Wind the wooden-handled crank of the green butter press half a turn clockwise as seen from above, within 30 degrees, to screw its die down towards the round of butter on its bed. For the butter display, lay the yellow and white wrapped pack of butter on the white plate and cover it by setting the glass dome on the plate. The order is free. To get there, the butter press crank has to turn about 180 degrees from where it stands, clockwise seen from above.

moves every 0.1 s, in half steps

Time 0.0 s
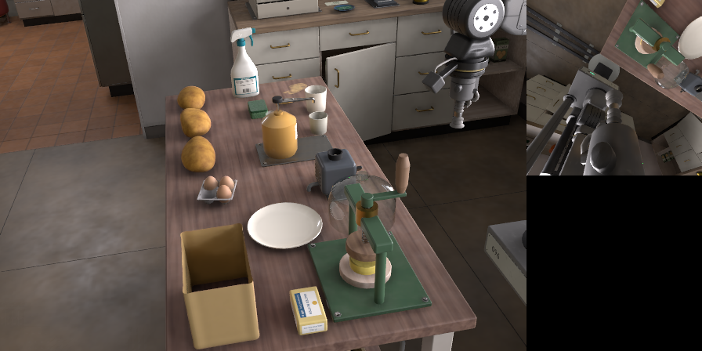C532 R576618470497600496419500558040e660588494

hold
R486516499499500504500
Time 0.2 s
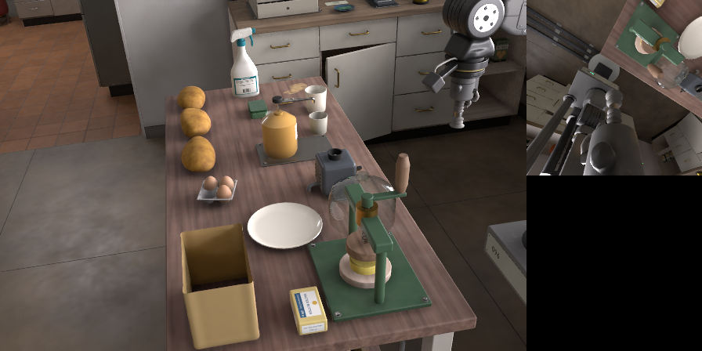C532 R576618470497600496419500558040e660588494

R462544495497500512500
R442564492495498519500
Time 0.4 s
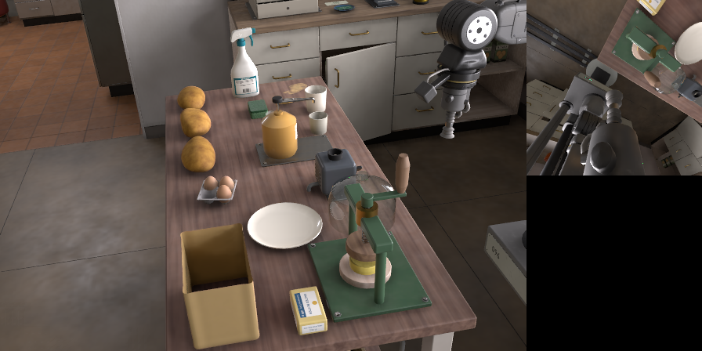C532 R571624469491599494419496558040e659588494

R432574492494498525500
R428576493493498531500
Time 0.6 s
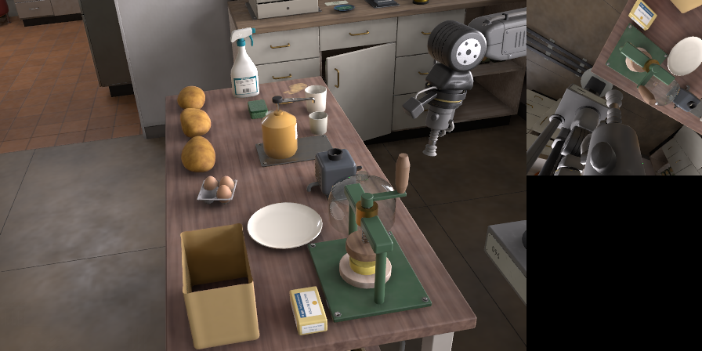C532 R563633468482598492419489558040e657587494

R426578492494498535500
R426578492494498535500
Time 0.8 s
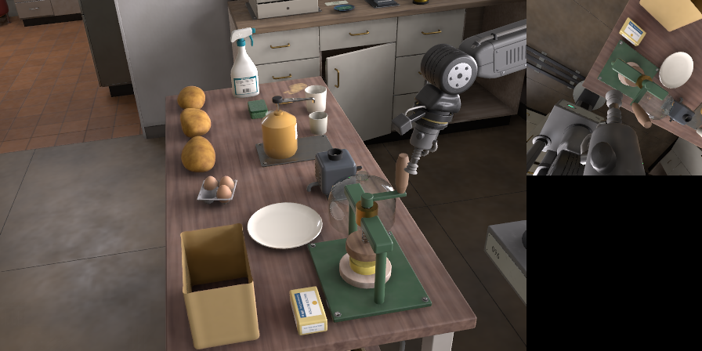C532 R555641467469594490420480557040e656587493

R426580492494498534500
R426580492498498526500
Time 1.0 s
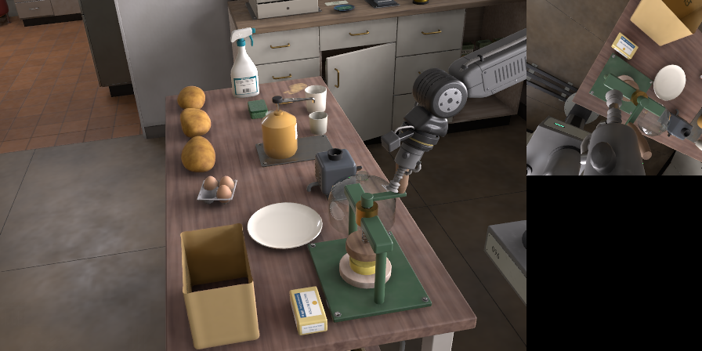C532 R547650467459590488423472557040e652587493

R428580493500496516500
R428582493503496505500
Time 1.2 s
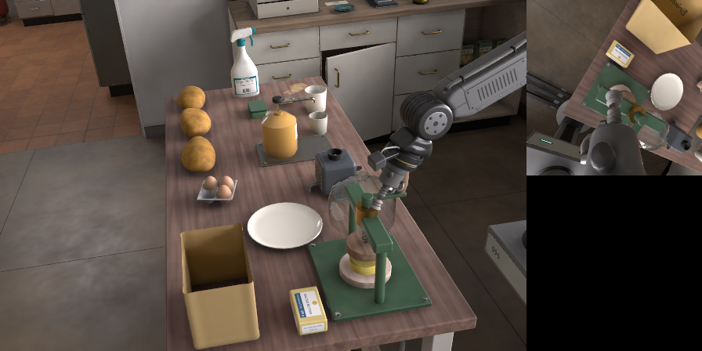C532 R539659466455589487423469556040e644588493

R428582493506496491500
R430584493509496480500
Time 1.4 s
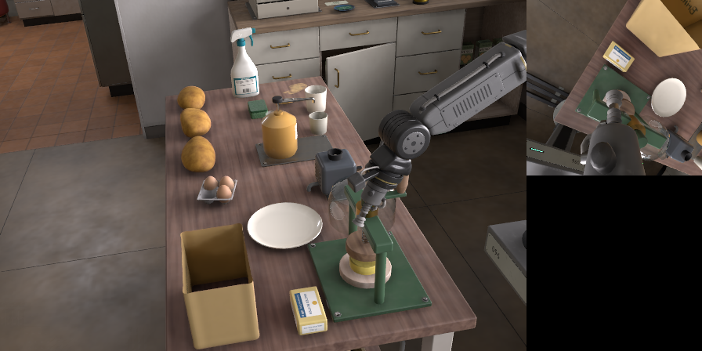C532 R531668465460591489420472553040e632590491

R429586495510498474500
R432586494509498471500
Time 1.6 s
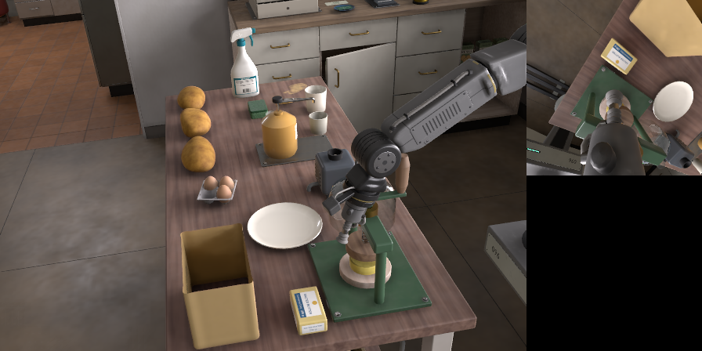C532 R523678465471595493417479552040e619595490

R435586495509496469500
R439588496509496469500
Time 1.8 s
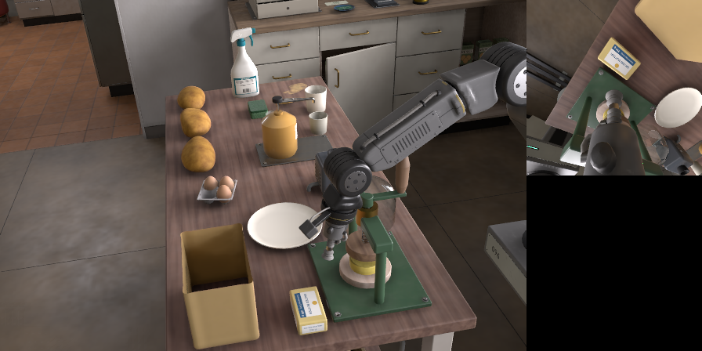C532 R516687464483598496414487550040e605603488

R441590496507498471500
R453586497506498477500
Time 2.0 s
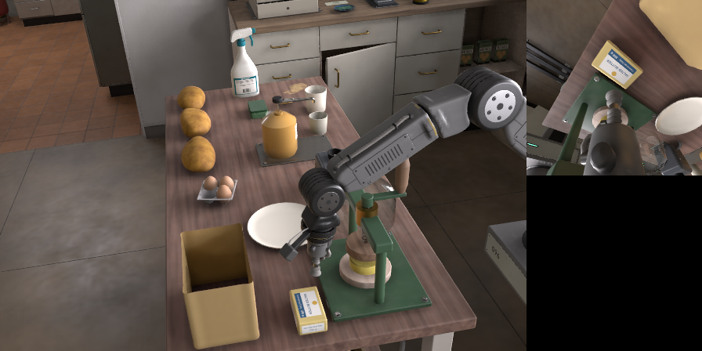C532 R510697464494600498413496549040e594613486

R467578498504498482500
R484550498502498490500
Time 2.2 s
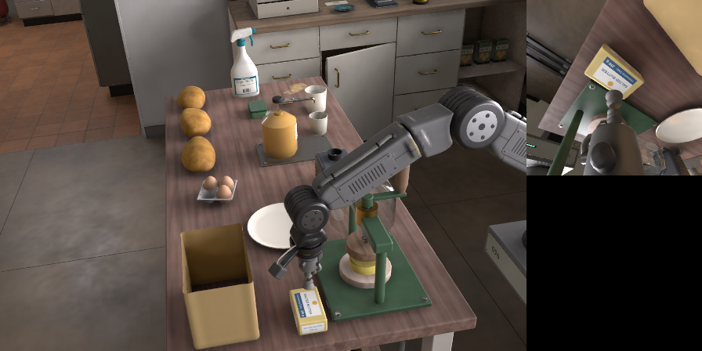C532 R507705463500600500412500548040e586622484

R494520499
R500502500
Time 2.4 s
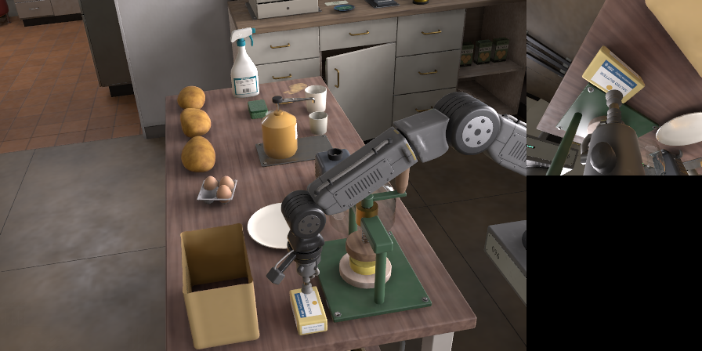C532 R506706463500600500412500548040e585624484

hold
hold
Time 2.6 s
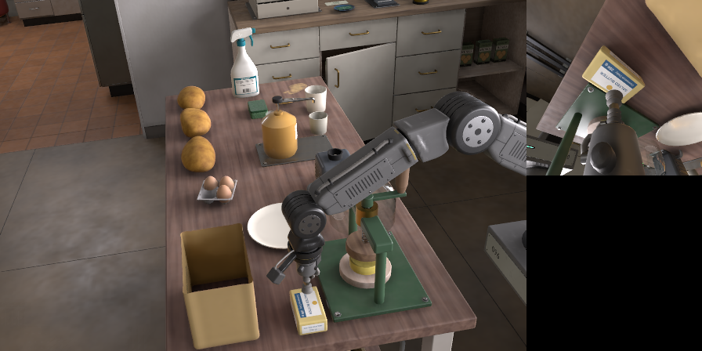C532 R506706463500600500412500548040e585624484

hold
R500518500
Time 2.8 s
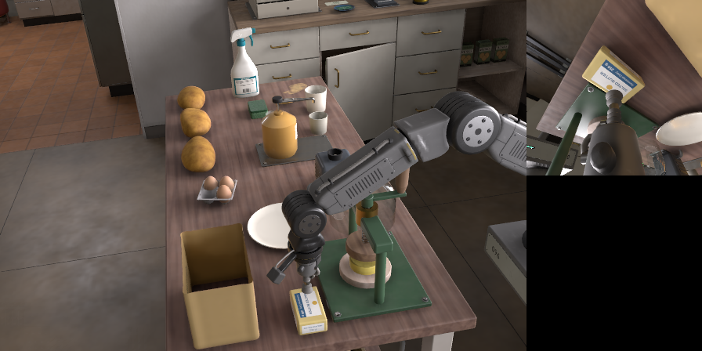C532 R506707463500600500412500548040e585624484

R500538500500500500460
R500542500
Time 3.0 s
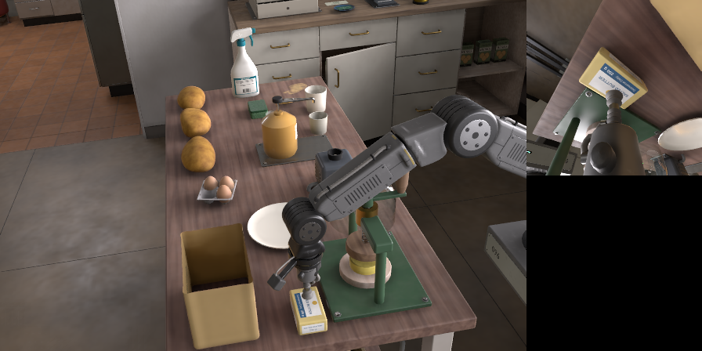C532 R506712463500600500412500548040e584626483

R500536500
R500530502
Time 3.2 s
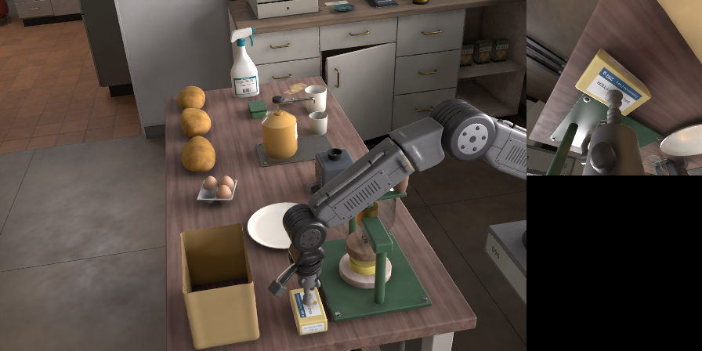C532 R507716463500600500412500548000e583627483

R498522501
R500510500
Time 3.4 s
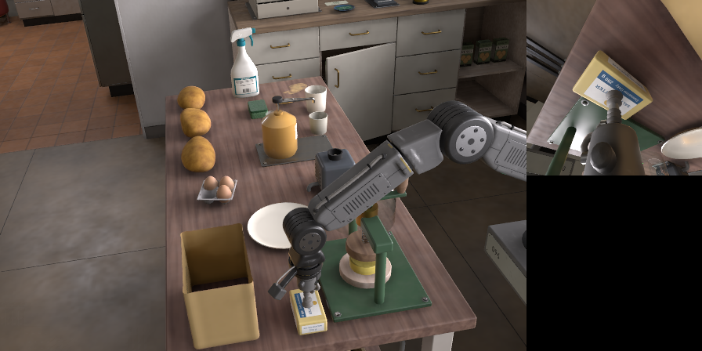C532 R506717464500600500412500548000e582628483

hold
R500498500
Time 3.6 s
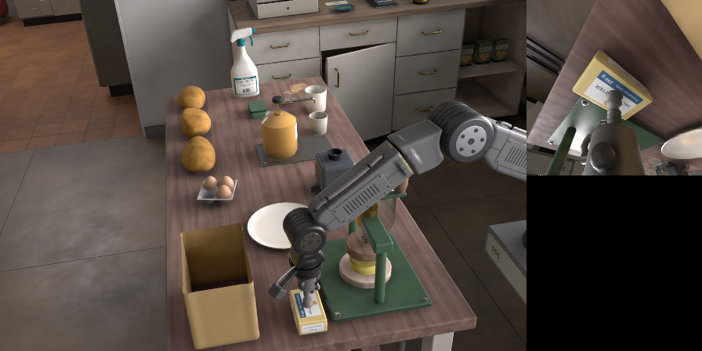C532 R506717464500600500412500548000e582628483

R500488500
R500472500
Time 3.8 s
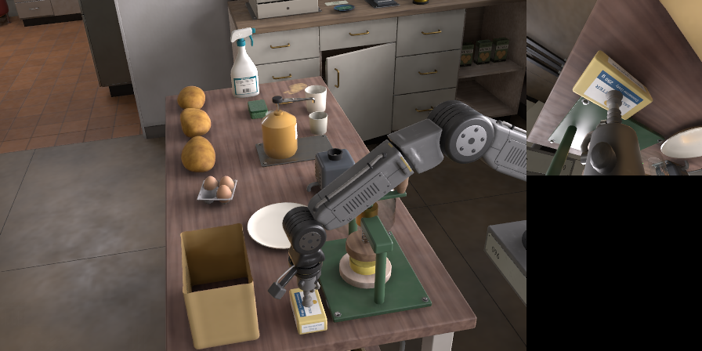C532 R506716464500600500412500548000e582628483

R500458500e510482509
R500450500
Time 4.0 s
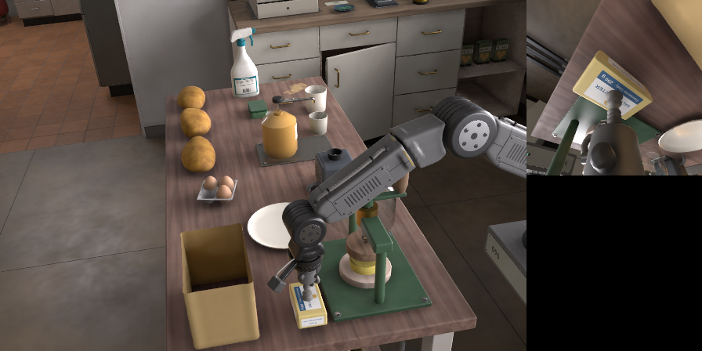C532 R506711464500600500412500548000e583626484

R500452500
R500470500
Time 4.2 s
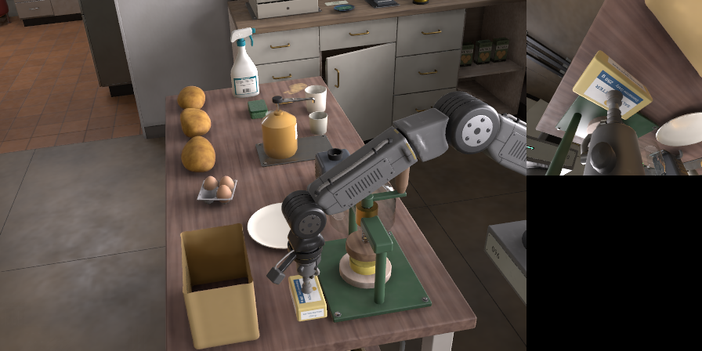C532 R506706464500600500412500548000e585624484

hold
hold
hold
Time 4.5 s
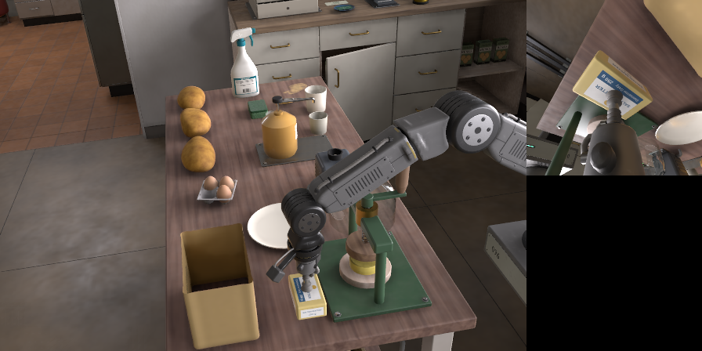C532 R506706464500600500412500548000e585624484

R500482527
R496466559
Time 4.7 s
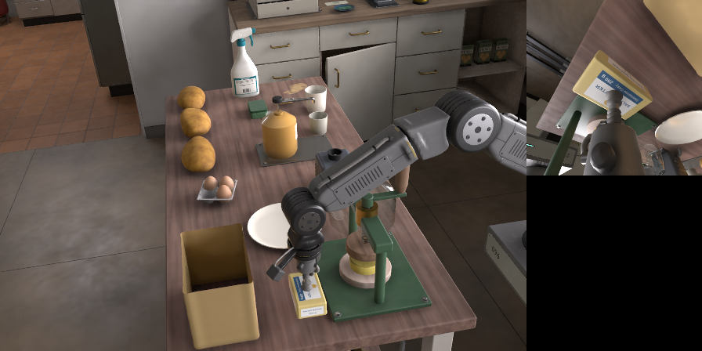C532 R506704466500600500412500548000e585623485

R495468583500502500500
R492480593
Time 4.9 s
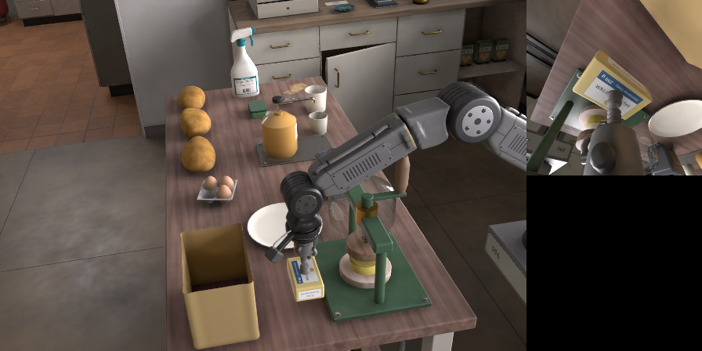C532 R506701475500600500413500549000e586621489

R491486597
R490490601
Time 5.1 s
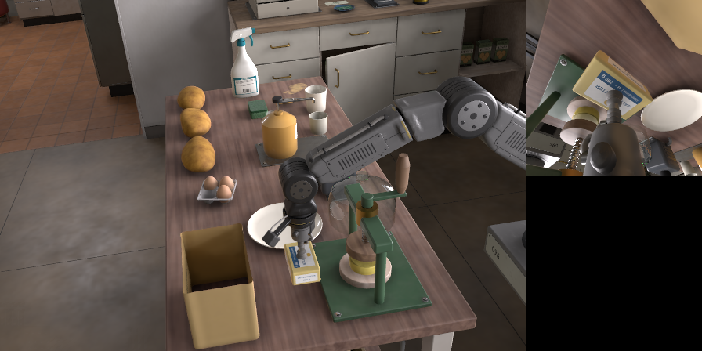C532 R505699486500600500413500549000e587620494

R488494600500502500500
R488498600e493512548
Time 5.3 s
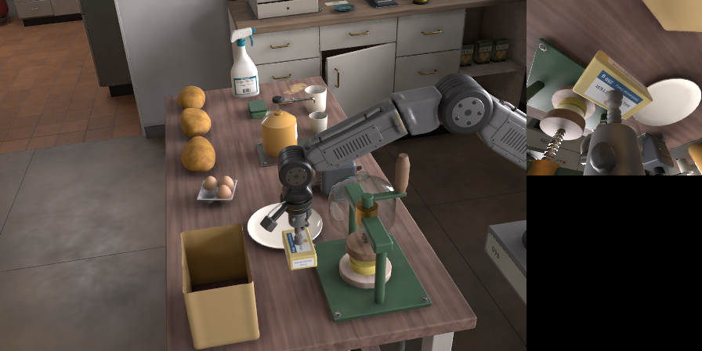C532 R504699497500600500413500549000e586621498

R486500600e492518550
R486504600
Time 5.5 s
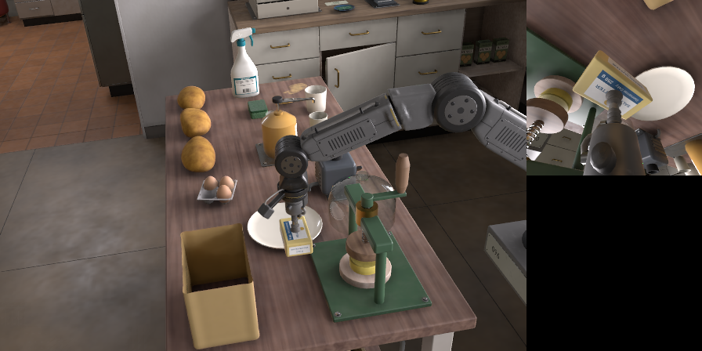C532 R502699508500600500413500550000e585623504

R485508597502502500500
R485510597
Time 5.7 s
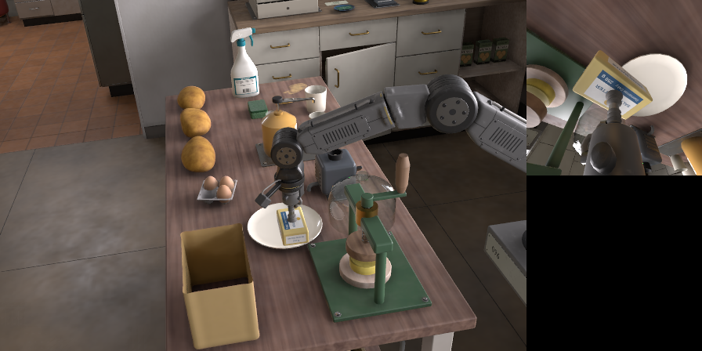C532 R501700519500600500413500550000e584626508

R483516597
R482522594
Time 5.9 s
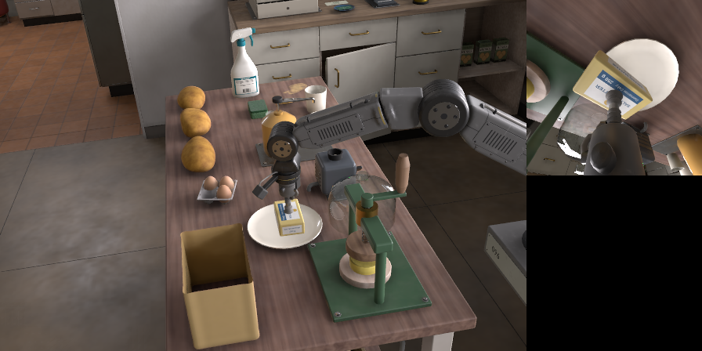C532 R499701530500600500414500550000e582631513

R486530577500502500500
R489534553
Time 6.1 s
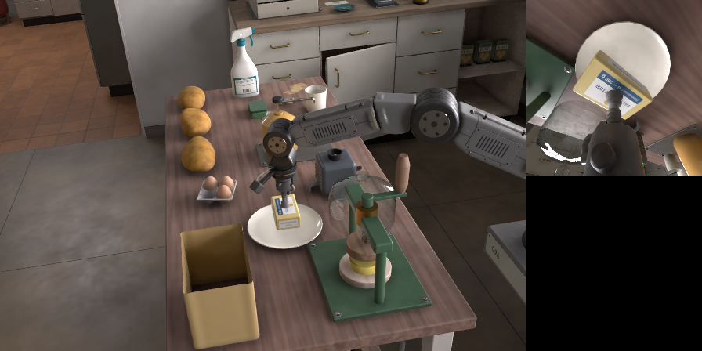C532 R497705539500600500414500551000e580637517

R493522527
R498508508
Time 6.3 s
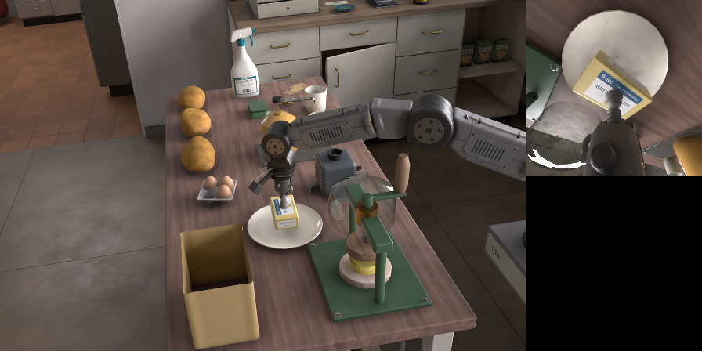C532 R496708542500600500414500551000e579641519

hold
hold
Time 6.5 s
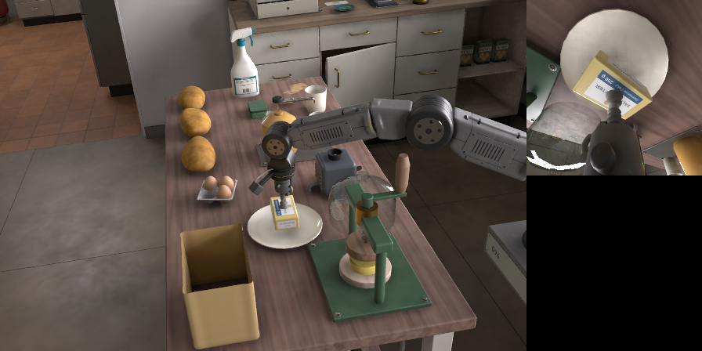C532 R497708542500600500414500551000e579641519

R500512500
R499524498
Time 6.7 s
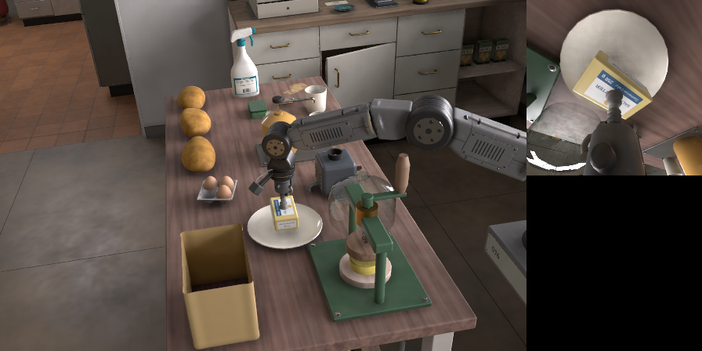C532 R496709542500600500414500551000e579641519

R499528498
R500526498
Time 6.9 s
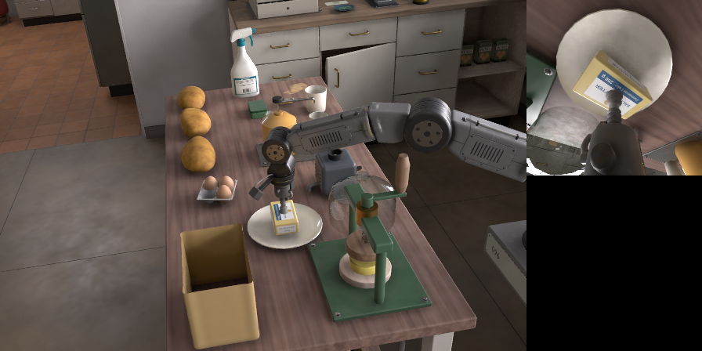C532 R496712542500600500414500551000e578643519

R502520500
R500514500
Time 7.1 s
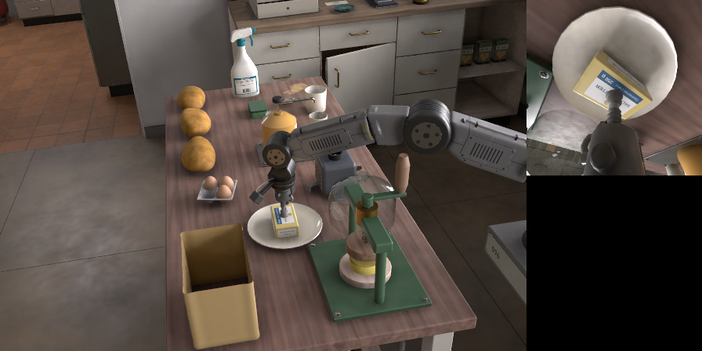C532 R496715542500600500414500551000e578644519

R500506500
hold
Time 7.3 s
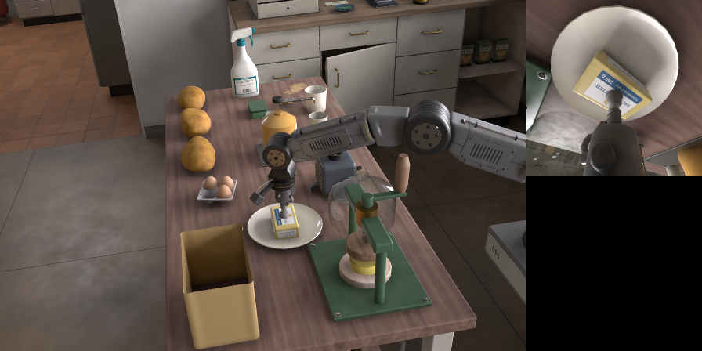C532 R496715542500600500414500551000e578644519

hold
R500504500500500500530
hold
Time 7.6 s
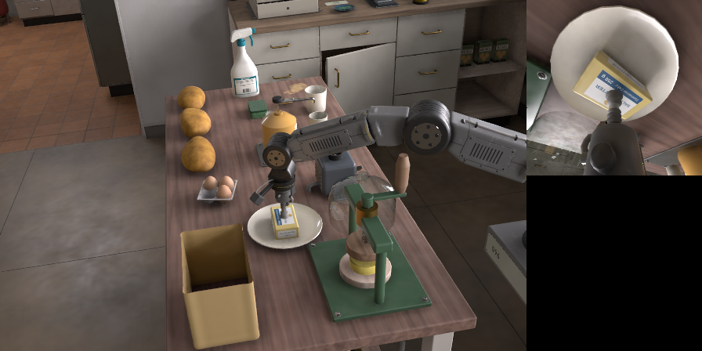C532 R496716542500600500414500551000e578644519

hold
hold
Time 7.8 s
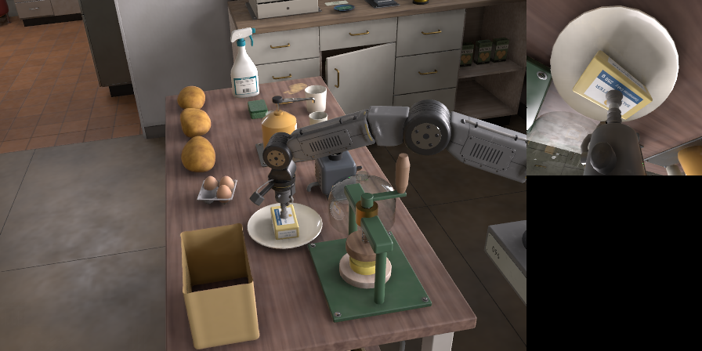C532 R496716542500600500414500551040e578644519

hold
hold
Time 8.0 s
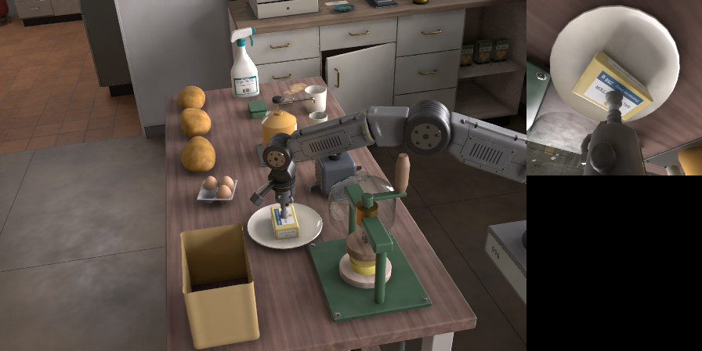C532 R496716542500600500414500551040e578644519

R500486500
R502462500
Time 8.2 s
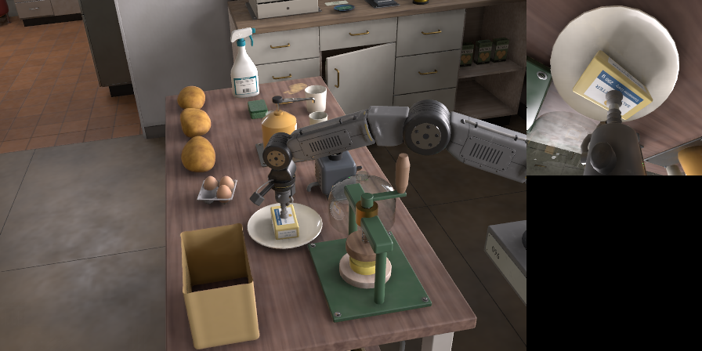C532 R496715542500600500414500551040e578644519

R518444504
R544440513
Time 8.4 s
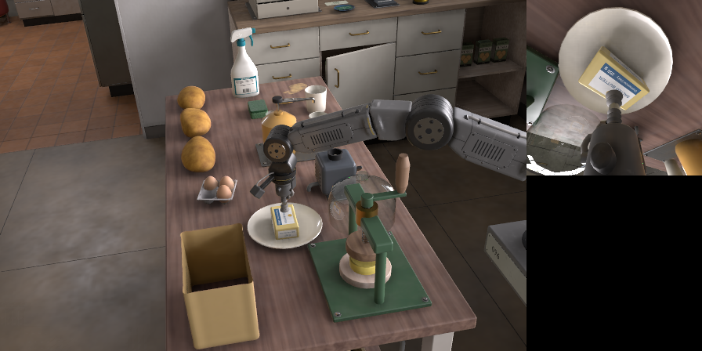C532 R498709542500600500414500551040e580639519

R568442518
R580448519e563406511
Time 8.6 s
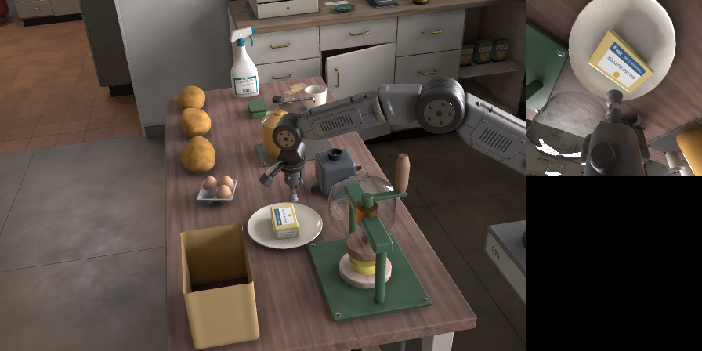C532 R505702544500600500414500551040e585628519

R584452518
R585454514
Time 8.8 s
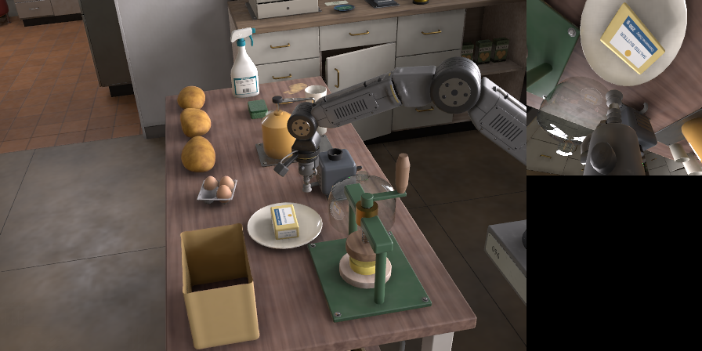C532 R514697546500600500414499551040e593618520

R585454512
R585454512
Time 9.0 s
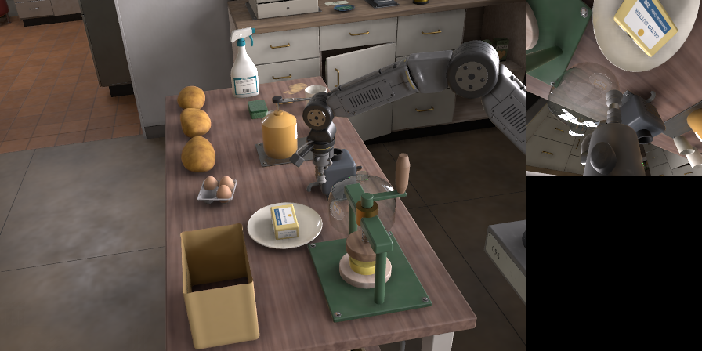C532 R524692548499600500414499551040e601610519

R586456510499498498500
R586456508
